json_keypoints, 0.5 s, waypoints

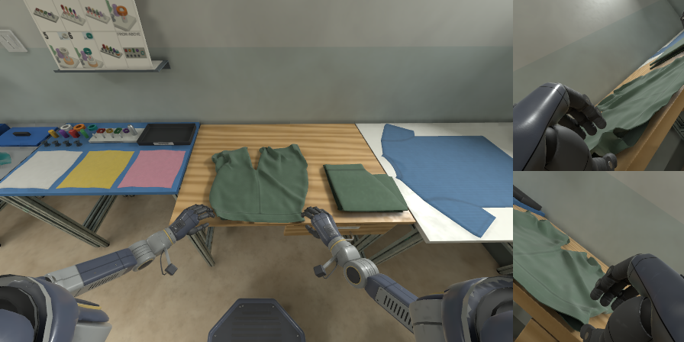R 426 -190 173, 57 26 -78, 74 27 62, 30, tips 15 24 124, 21 69 125, 4 70 125, -12 70 122, -28 72 109. L 431 186 170, 50 -50 -71, -50 50 -70, 31, tips 15 -24 124, 21 -70 125, 4 -70 125, -12 -70 122, -28 -72 109. Base. Head 0 49. Camera 110 1 827, 66 0 -75, 0 -100 0
{"right": {"points": [357.6, -220.9, 266.8, 407.4, -197.0, 157.4, 444.3, -183.5, 188.6], "thumb": [15.1, 24.3, 124.2], "index": [20.9, 69.3, 125.1], "middle": [4.2, 69.7, 125.1], "ring": [-12.4, 69.9, 121.7], "little": [-27.7, 71.6, 109.4]}, "left": {"points": [371.7, 245.6, 255.7, 418.6, 198.7, 152.6, 444.2, 173.2, 188.3], "thumb": [15.4, -23.9, 124.3], "index": [20.7, -69.8, 125.0], "middle": [4.1, -69.7, 125.2], "ring": [-12.2, -69.7, 121.8], "little": [-27.5, -72.0, 108.9]}, "base": [0.0, 0.0, 0.000], "head": [0.002, 0.852]}

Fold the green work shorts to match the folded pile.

{"right": {"points": [375.4, -265.5, 336.0, 430.4, -244.2, 228.5, 466.4, -230.4, 261.6], "thumb": [14.4, 24.5, 125.0], "index": [20.8, 70.0, 124.7], "middle": [3.5, 69.6, 125.1], "ring": [-12.7, 69.4, 122.0], "little": [-27.7, 71.7, 109.4]}, "left": {"points": [369.7, 258.8, 286.2, 412.8, 215.1, 180.0, 439.6, 188.6, 213.9], "thumb": [15.4, -23.3, 123.9], "index": [21.2, -70.3, 124.9], "middle": [4.0, -70.1, 125.2], "ring": [-12.5, -69.8, 121.1], "little": [-27.5, -72.1, 108.9]}, "base": [-0.2, -0.1, 0.000], "head": [0.001, 0.852]}
